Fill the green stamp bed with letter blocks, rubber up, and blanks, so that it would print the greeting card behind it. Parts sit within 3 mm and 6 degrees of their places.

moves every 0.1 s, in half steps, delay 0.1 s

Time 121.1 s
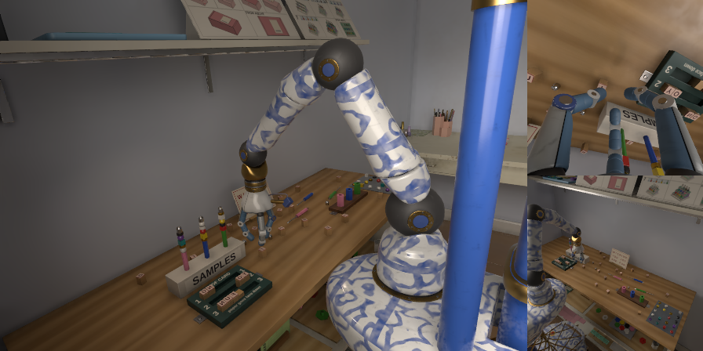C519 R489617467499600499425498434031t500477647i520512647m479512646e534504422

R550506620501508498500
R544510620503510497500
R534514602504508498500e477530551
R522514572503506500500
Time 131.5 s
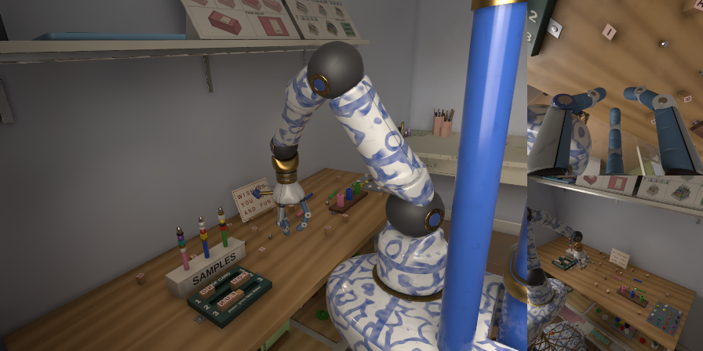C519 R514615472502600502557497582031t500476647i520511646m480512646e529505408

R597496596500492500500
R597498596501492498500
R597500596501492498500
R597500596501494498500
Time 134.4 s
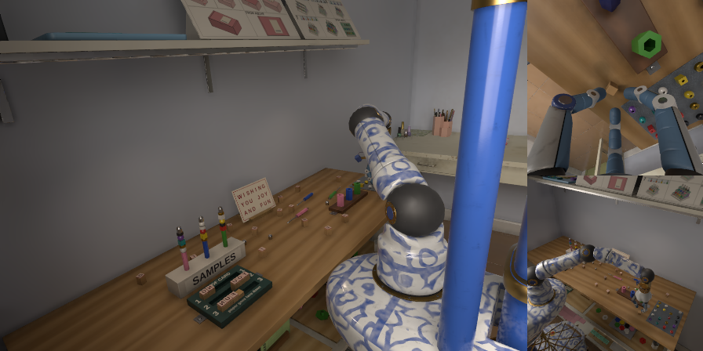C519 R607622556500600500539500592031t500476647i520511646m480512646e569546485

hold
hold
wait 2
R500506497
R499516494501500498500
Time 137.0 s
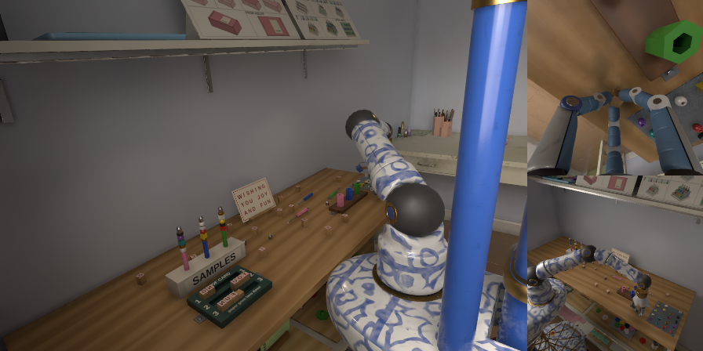C519 R607632554500600500539500592014t500487645i515506645m486506646e567548486

R500490500t500503498
R498480499
R489460491
R476446478i490498496
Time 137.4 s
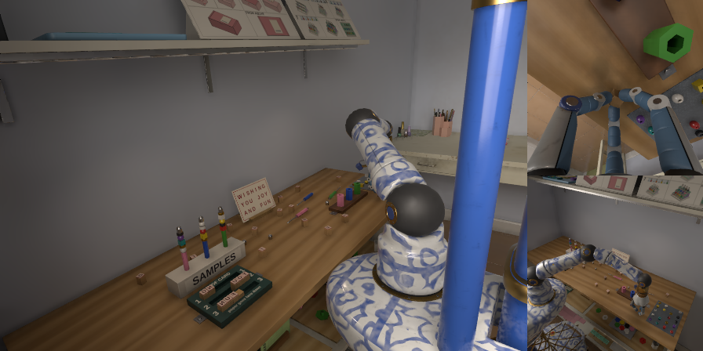C519 R606628554500600500539500592014t500487644i515506645m486506646e566545485

R451444455500504500500
R429452432500506500500
R412464418500506500500
R408474413500506500500e421428423
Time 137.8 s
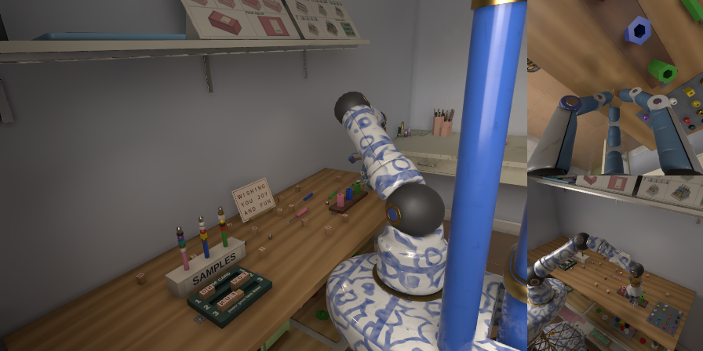C519 R593618542501600502542498591014t500487644i515507645m486506646e553529474

R405482411498506499500e426440420
R405486411498506499500e437444416
R405488411498506499500e448448412
R406490409498506499500e455454410
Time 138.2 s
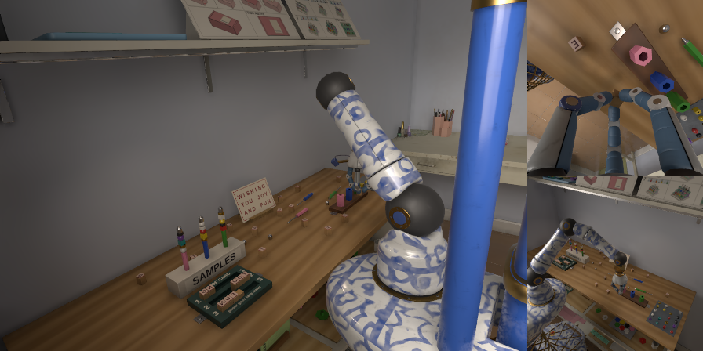C519 R573614524502600502546497589014t500487644i515507645m486506646e539517456

R403492409497506500500
R403494409497506500500
R405494411498506499500
R405496411498506499500t500503499
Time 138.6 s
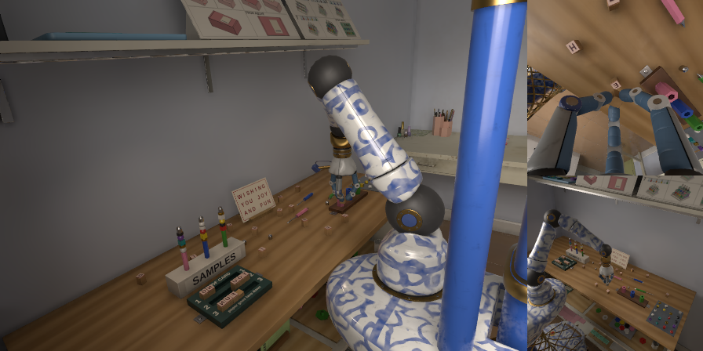C519 R554613506502600502549497587014t500487644i515507645m486506646e534508436

R403496409497506500500e486478412
R405498411497506500500e489484414
R405498411498506499500e492488417
R405498411498506499500e497492421
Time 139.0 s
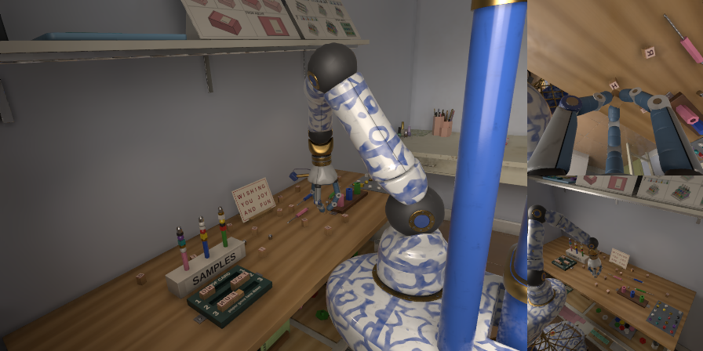C519 R534612487503600502553496585014t500487645i515507645m486506646e532504418

R405500411e496496425
R405502411499504502500e494502428
R405500411500506500500e491506431
R405502411498506499500e490512433
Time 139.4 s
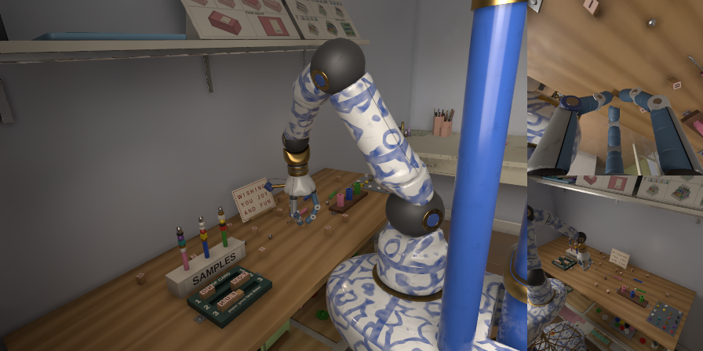C519 R514612469504600503556495582014t500487645i515507645m486506646e530504402

R405504411497506500500e486518437
R405504411499506502500
R405504411500506500500
R404506412
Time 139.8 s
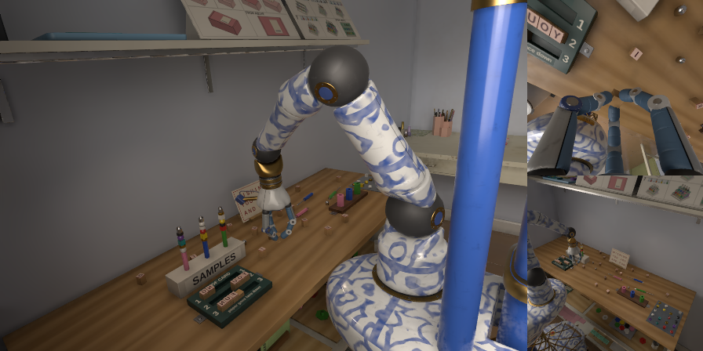C519 R494613450505600503560494580014t500487645i515507645m486506646e527509388

R404510412497504500500
R405512413497506500500
R407518415499506502500e468542454
R413524420499504502500e465546457
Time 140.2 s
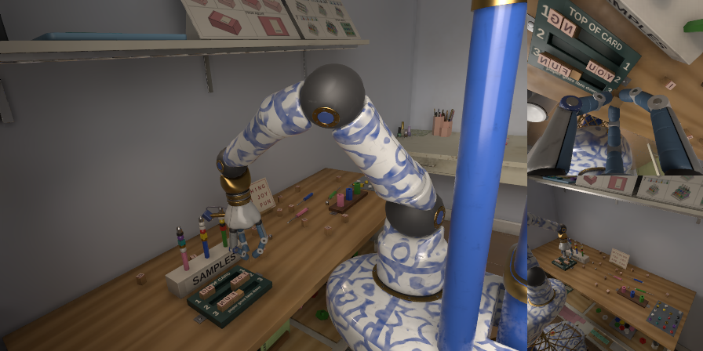C519 R474616433506600503563494577014t500487645i515507645m486506646e521517378

R434536439499504502500e467542471
R456544462
R478536485m510498495
R493524497
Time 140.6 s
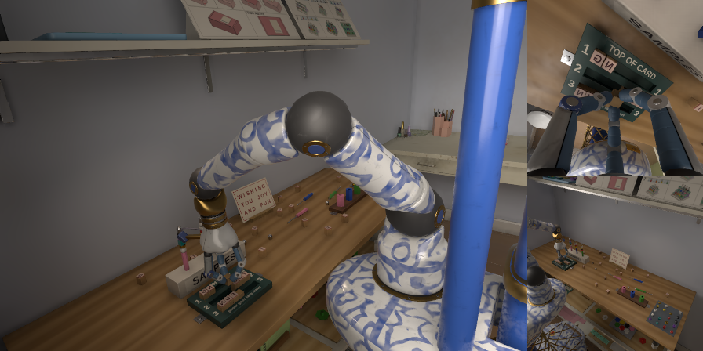C519 R464624423506600503565494576014t500487645i515507645m486506646e515524373

hold
hold
R502500501500500500500
hold
R500500500
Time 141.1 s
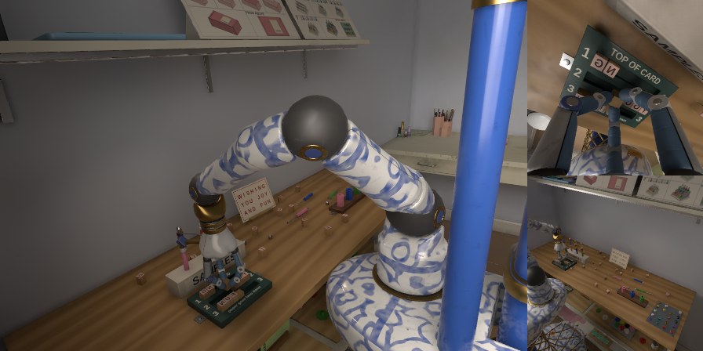C519 R464625423506600502565495576014t500487645i515507645m486507645e515525373

hold
Ri490498495
Rm510498496
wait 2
R502500501t500502499
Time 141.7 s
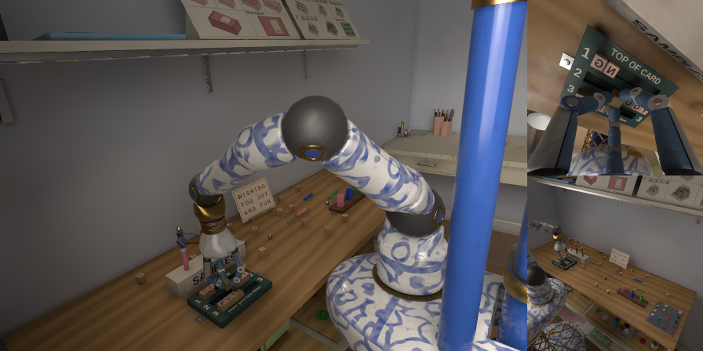C519 R464625423506600502565495576014t500487645i515507645m486507645e515525373

R503502503502502501500
R505504504503504503500
R505506504503504503500
R505508504502502504500
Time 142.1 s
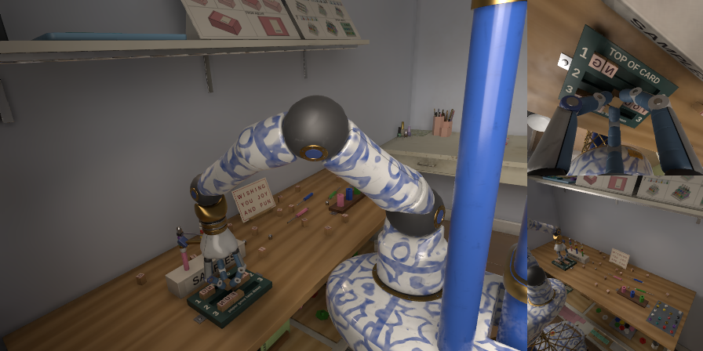C519 R465626424505600503566494575014t500487645i515507645m486507645e515524373

R503508503
R503508503502502501500
R502510501
R502510501500500500500
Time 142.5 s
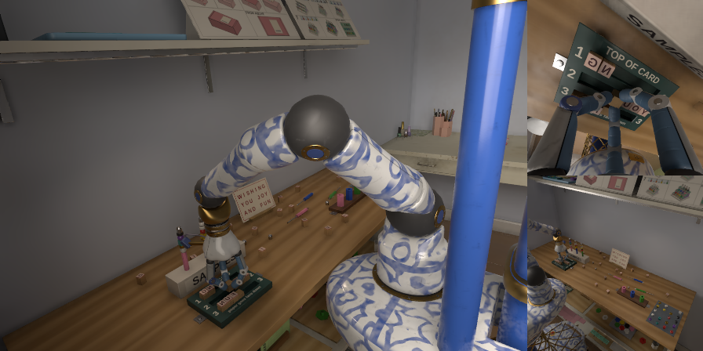C519 R465628425503600505567494574014t500487645i515507645m486507645e515525373

R502508501
Ri490498496
hold
hold
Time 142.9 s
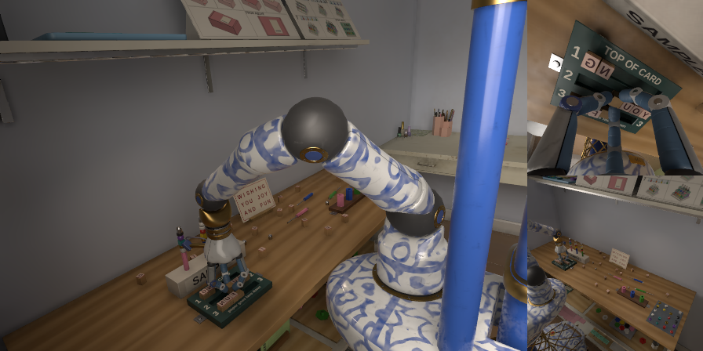C519 R465629425503600504567495574014t500487645i515507645m485507645e515525373

hold
Rt500501499i495499498m505499498
Rt500499500i499500500m501500500
Ri501500500m499501500
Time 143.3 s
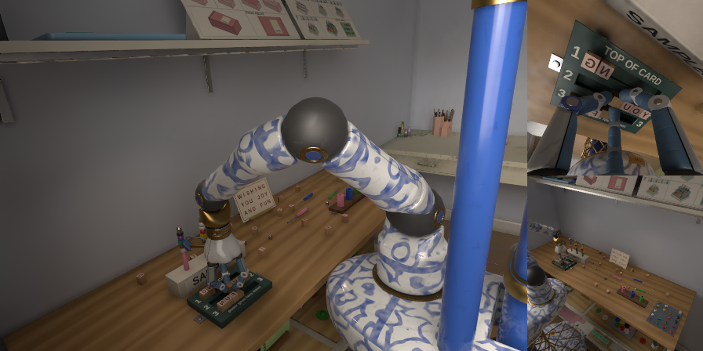C519 R465629425503600504567495574015t500487644i515507645m485507646e515525373

Rt500498500i501501500m499501500
Rt500498500i502501500m498501500
Rt500497500i502502500m498501500
Rt500497500i503502500m497502500
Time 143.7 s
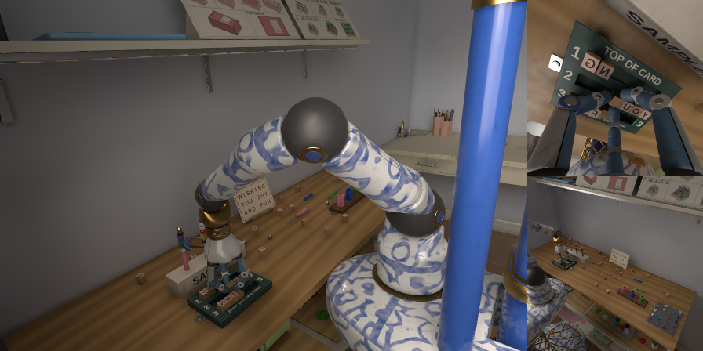C519 R465629425503600504567495574019t500484645i517508646m483508646e515525373

Rt500496501i502502500
Ri501501500
hold
R500496500t500499500m498501500
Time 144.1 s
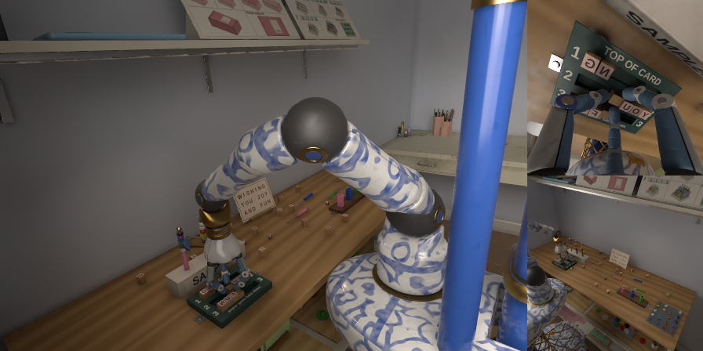C519 R465629425503600504567495574025t500480645i519510646m482509646e515525373

R502490501
R502474504
R505452509499500502500t500499500
R513438528497500503500t500498501i501501501m500501501
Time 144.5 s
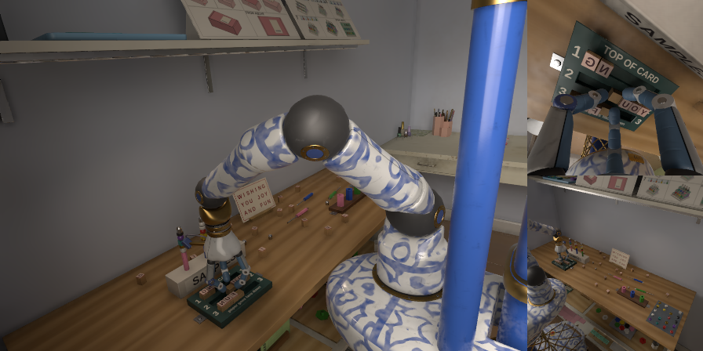C519 R466625425503600504567495574027t500480645i519510646m480510646e517522374

R528438558495498503500t500497501
R539450585493498505500i501502501m500501501e513466554
R545468600493498505500
R548486606493500505500
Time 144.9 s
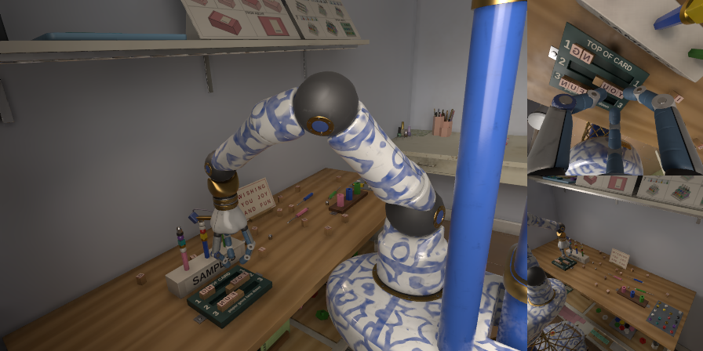C519 R472614438499600500566500575030t500477646i520511646m480511647e520515384

R550498610493500505500
R550514607493498505500
R546532599493498505500e470512579
R535540577495498503500
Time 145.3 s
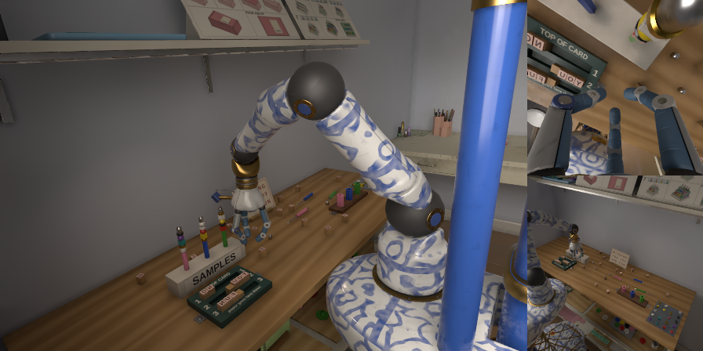C519 R482615460495600495565507576030t500477646i520512647m480511647e517514401

R522538549497500503500
R510524523
R504512508
R502502501500500500500
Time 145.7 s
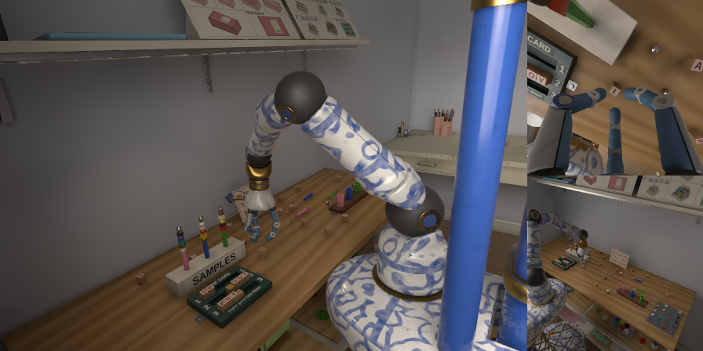C519 R486621469494599492565510575030t500477646i520512647m480511647e513517408

hold
hold
hold
R499510494
R499522492500502500500
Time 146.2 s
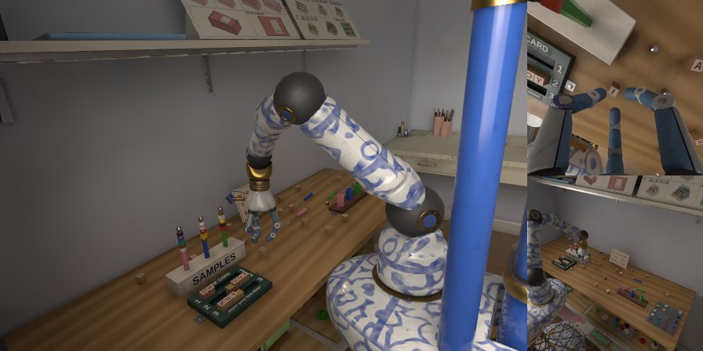C519 R486622469494599492565510575030t500477646i520512647m480511647e513517408

R499532489500504500500
R499536492
R499530494
R498522496
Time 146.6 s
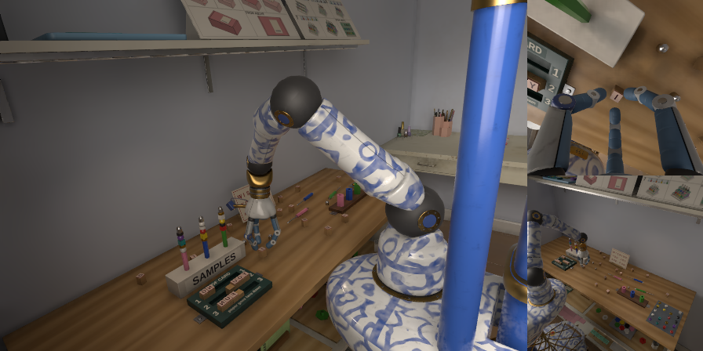C519 R486628467494599492566510574030t500477646i520512647m480511647e511519408

R500510497
hold
hold
Rt500502500i498499500m503499500
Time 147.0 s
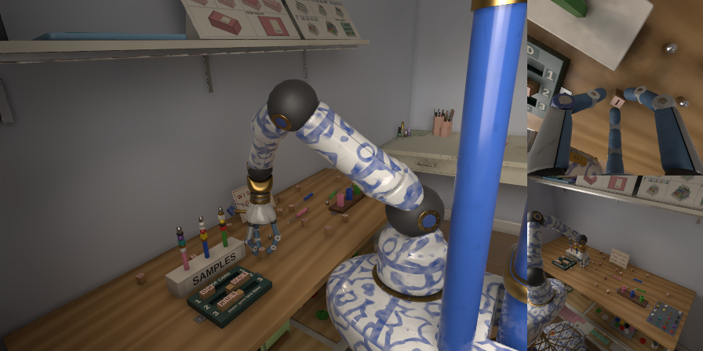C519 R486630466493599492566510574030t500477646i520512647m480511647e510519408

Rt500507500i493496500m508496500
Rt500511500i490494500m510494500
Rt500502500i498499499m502499499
Rt500501499i495497497m505498497
Rt500502497i491496494m509496494
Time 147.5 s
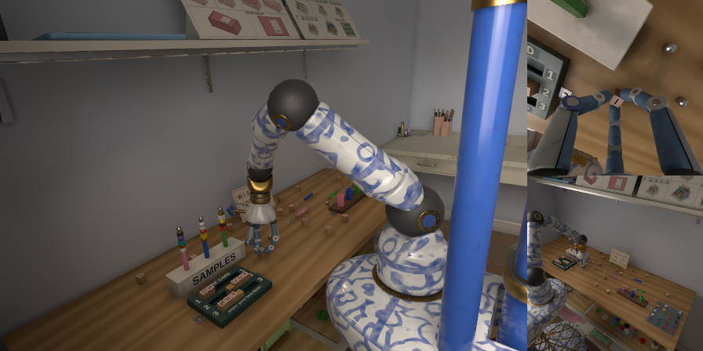C519 R486630466493599492566510574018t500484646i516508647m484508647e510519408

Rt500505496i490495494m511495494
Rt500504498i490496495m510496495
hold
hold
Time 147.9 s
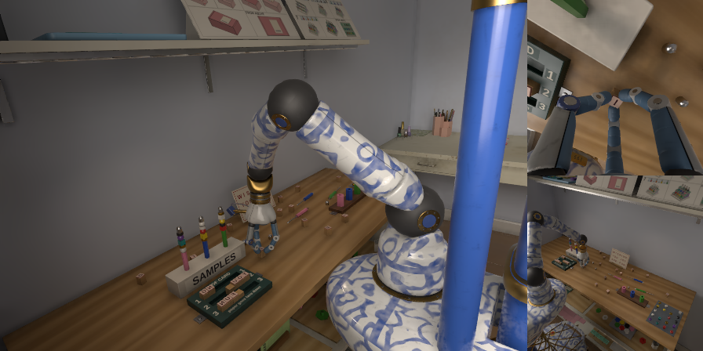C519 R486630466493599492566510574015t500485644i515506645m485506645e510519408

R500492500
R500480500
R498454499
R495430493e529472477
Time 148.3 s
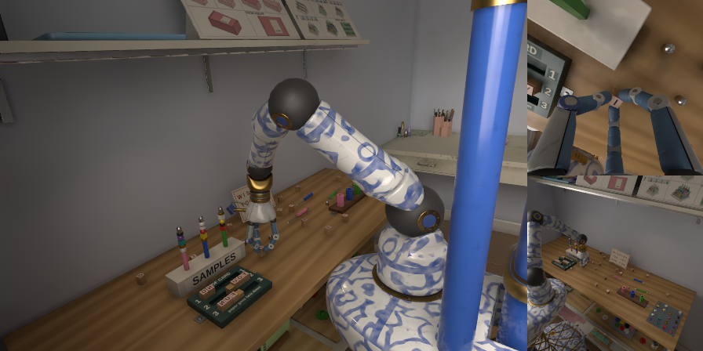C519 R486628466493599492566510574015t500485644i515506645m485506645e512517407

R487408482500498500500i491498496e539466467
R478398470500492500500e547464464
R471406459500470500500e547468471
R466426452500446500500e537476483
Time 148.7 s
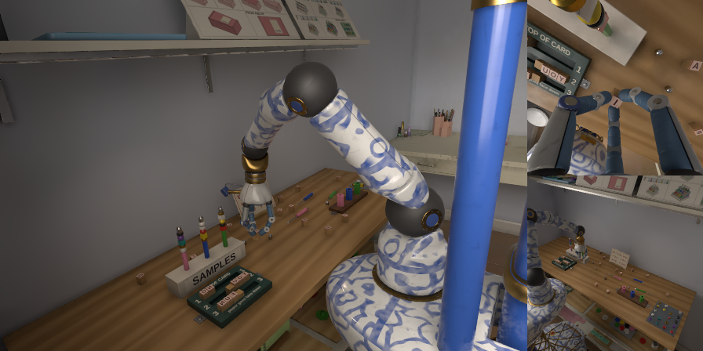C519 R482608462493599493563510577015t500485644i515506645m485506645e522510400

R464450453500424500500e525484494
R467466455500410500500
R468478456500404500500
R468486456500404500500
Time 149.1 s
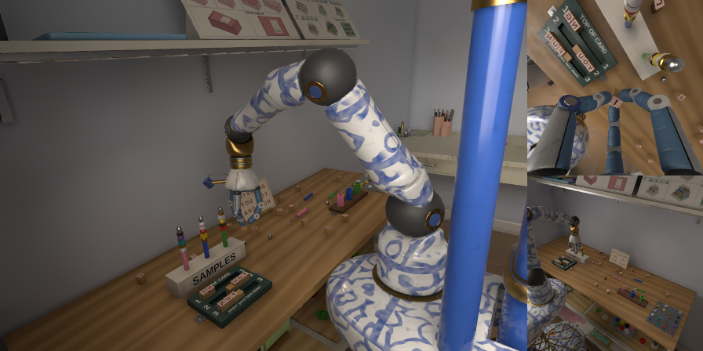C519 R475598453498600491512510599015t500486644i515506645m485506645e526507400

R465494454500404500500
R465498454500406500500e493504497
R467504455500406500500m510498495e491506492
R470512455502404501500e489506494
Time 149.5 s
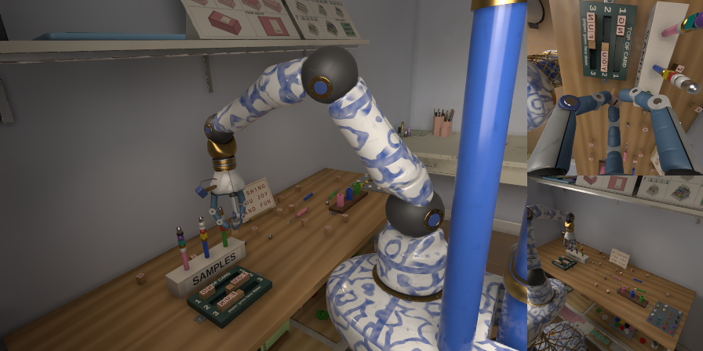C519 R468597443505600492446509584015t500486644i515506645m485506645e525508400

R470520458500404503500e490508497
R471526459499406502500m510498496
R473534463499406502500i490498496
R477538468500404503500
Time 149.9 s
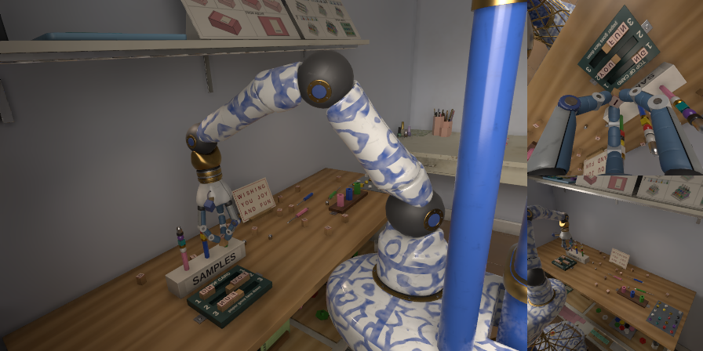C519 R462602435509600496405509530015t500486644i515506645m486506645e522510399

R482544475502404501500
R486548479502404501500
R490552484499406502500e486510502
R493552489499410502500
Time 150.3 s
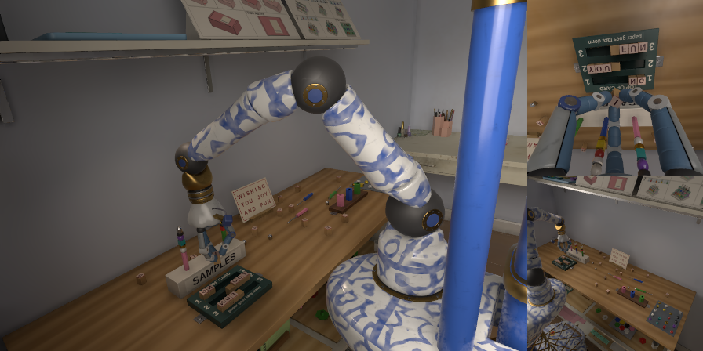C519 R458612430508600503408509462015t500486644i515507645m485506645e520512400

R497552495500430500500
R498548499502454501500
R500536500502478501500
R500522500499492502500
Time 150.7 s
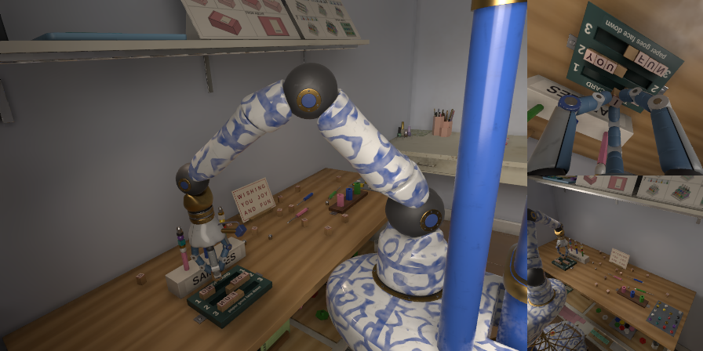C519 R458622429506600506434509426015t500486644i515507645m485506645e516514401

hold
R500502500
hold
hold
hold
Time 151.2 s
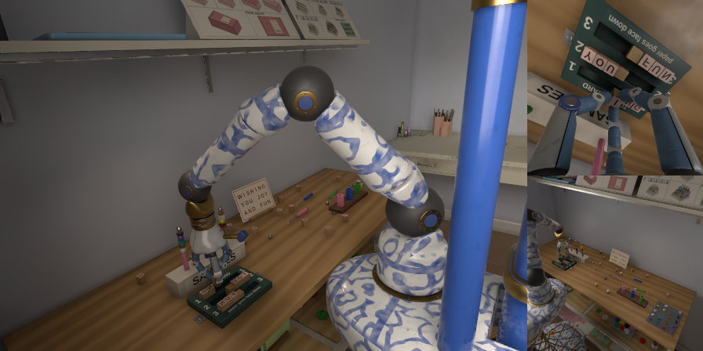C519 R457624429506600505435508425015t500486644i515507645m485506645e516514401

Rm511498495
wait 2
R500500500
R498502499
R497506497499502502500
R497506495
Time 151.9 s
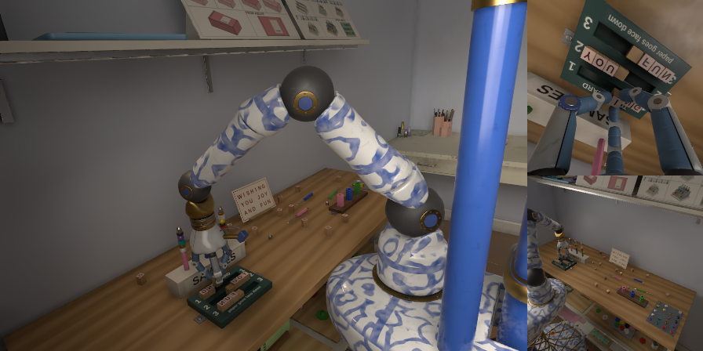C519 R457624429506600505434508425015t500486644i515507645m486507645e516514401

R498506496499502502500
R498508496500502503500
R498510499
R498510499
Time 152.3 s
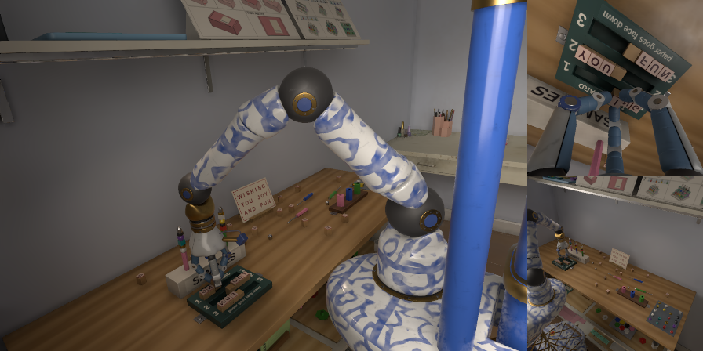C519 R457626428504600505433506426015t500486644i515507645m486507645e515515401

R498508499
R500508500
R500508500
R500508500
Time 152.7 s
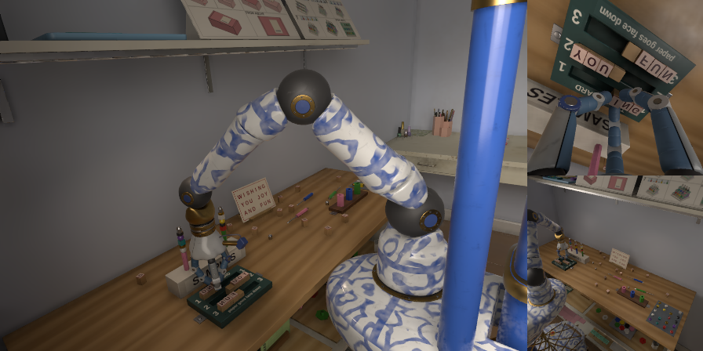C519 R456628428504600505433506426015t500486644i515507645m486507645e514516401

hold
hold
R500500500
Ri489498496
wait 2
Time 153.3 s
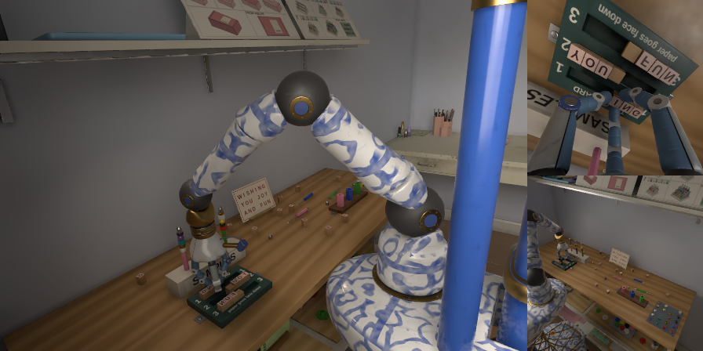C519 R456629427504600505433506426015t500486644i515507645m486507645e514516401

Rt500501500i495499498m505499498
Rt500499500i500500499m501500500
Ri501500500m499501500
Rt500498500i501501500m499501500
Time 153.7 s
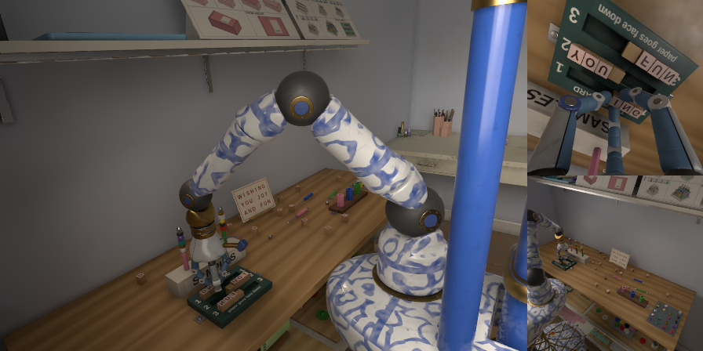C519 R456629427504600505433506426017t500485645i516507645m485507646e514516401

Rt500498500i502501500m498501500
Rt500497500i502502500m498502500
Ri502502500
Rt500497500m498502500
